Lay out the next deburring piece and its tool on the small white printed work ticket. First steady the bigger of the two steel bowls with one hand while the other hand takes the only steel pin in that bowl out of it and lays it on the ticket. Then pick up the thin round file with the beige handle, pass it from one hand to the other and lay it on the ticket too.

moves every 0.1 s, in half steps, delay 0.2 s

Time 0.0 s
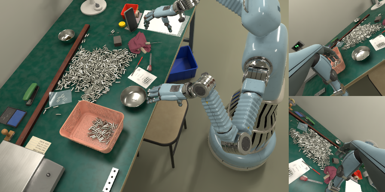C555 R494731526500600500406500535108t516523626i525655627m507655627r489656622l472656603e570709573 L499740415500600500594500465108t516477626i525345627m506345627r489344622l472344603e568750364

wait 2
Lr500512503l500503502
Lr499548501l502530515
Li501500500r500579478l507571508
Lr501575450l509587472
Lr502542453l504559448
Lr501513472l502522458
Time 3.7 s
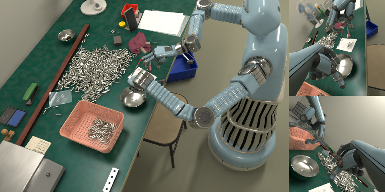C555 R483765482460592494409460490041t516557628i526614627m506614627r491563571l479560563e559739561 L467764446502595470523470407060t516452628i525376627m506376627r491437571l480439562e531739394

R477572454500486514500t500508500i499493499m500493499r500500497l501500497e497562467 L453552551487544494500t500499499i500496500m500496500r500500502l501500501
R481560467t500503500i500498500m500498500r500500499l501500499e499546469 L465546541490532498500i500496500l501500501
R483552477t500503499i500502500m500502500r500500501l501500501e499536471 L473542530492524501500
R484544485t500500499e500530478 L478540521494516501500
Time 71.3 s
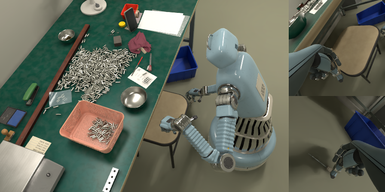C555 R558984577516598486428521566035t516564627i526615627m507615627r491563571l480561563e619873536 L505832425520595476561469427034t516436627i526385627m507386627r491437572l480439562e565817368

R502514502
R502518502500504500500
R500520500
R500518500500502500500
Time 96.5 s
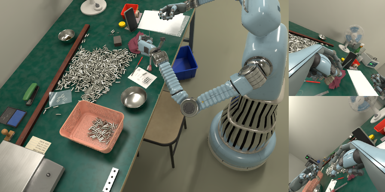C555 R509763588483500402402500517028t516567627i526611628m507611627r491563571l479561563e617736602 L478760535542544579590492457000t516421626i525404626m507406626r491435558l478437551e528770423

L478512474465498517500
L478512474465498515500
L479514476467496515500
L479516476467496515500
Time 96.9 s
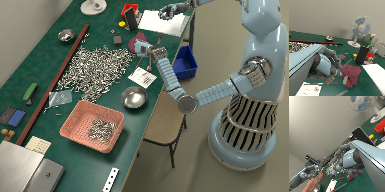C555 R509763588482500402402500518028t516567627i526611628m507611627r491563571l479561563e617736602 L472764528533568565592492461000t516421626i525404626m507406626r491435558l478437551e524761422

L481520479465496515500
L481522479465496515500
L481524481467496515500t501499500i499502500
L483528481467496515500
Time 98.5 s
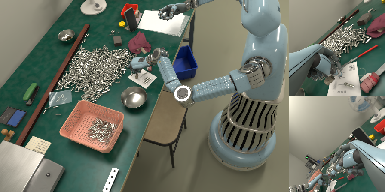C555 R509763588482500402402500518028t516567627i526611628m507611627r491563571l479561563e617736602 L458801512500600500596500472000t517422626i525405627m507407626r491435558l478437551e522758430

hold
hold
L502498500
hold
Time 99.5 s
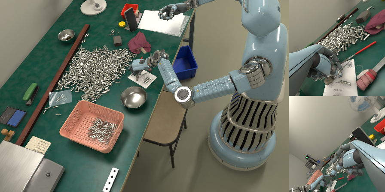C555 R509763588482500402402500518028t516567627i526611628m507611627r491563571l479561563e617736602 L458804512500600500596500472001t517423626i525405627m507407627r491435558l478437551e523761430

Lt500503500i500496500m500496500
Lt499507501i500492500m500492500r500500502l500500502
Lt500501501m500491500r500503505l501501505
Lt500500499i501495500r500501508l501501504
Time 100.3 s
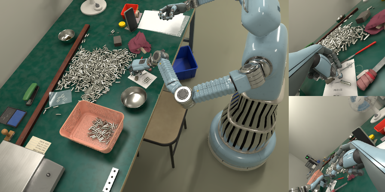C555 R509763588482500402402500518028t516567627i526611628m507611627r491563571l479561563e617736602 L458804512500600500596500472016t516427626i526394627m507394627r491437565l479439558e523761430

Lm500499501r500499504
Lr500500503l501500502
Lt500501500
Lr500500502l501500501
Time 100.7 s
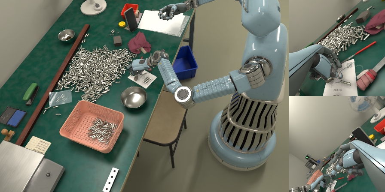C555 R509763588482500402402500518028t516567627i526611628m507611627r491563571l479561563e617736602 L458804512500600500596500472017t516428626i526394627m507394627r491436570l479439561e523761430

L500492498l501501501
L500476498r500500501
L501456494
L504436488l501500500e490464488
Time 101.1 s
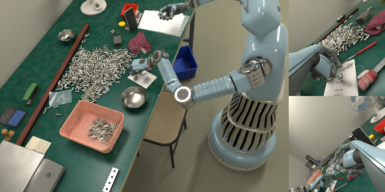C555 R509763588482500402402500518028t516567627i526611628m507611627r491563571l479561563e617736602 L458802512500600500596500472018t516428626i526394627m507393628r491437571l479439563e523760430

L506418477e489454478
L508404461e492450464
L512406451
L515420446
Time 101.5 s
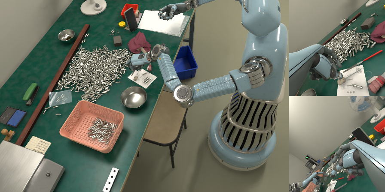C555 R509763589482500402402500518028t516567627i526611628m507611627r491563571l479561563e617736602 L459784507500600500596500472018t516429626i526394627m507393628r491437572l479439563e521751425

L512438449
L509456457
L506474473
L504490488
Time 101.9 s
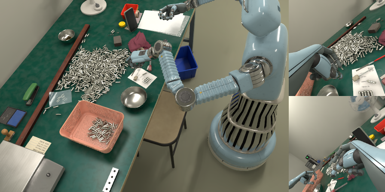C555 R509763588483500402402500517028t516567627i526611628m507611627r491563571l479561563e617736602 L462770496500600500596500472018t516429626i526394627m507393628r491437572l480439563e522744415

hold
hold
hold
hold
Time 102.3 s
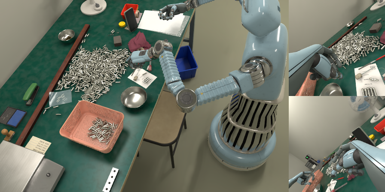C555 R509763588482500402402500518028t516567627i526611628m507611627r491563571l479561563e617736602 L462769495500600500596500472018t516429626i526394627m507393628r491437572l480439563e522743414

hold
hold
hold
hold
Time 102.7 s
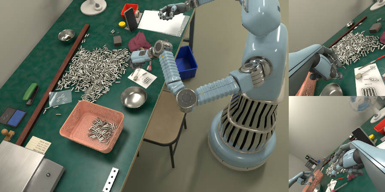C555 R509763588482500402402500518028t516567627i526611628m507611627r491563571l479561563e617736602 L462769495500600500596500472018t516429626i526394627m507393628r491437572l480439563e522743414

hold
hold
hold
hold
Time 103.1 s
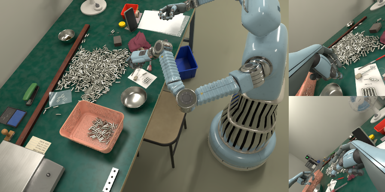C555 R509763588482500402402500518028t516567627i526611628m507611627r491563571l479561563e617736602 L462769495500600500596500472018t516429626i526394627m507393628r491437572l480439563e522743414

done
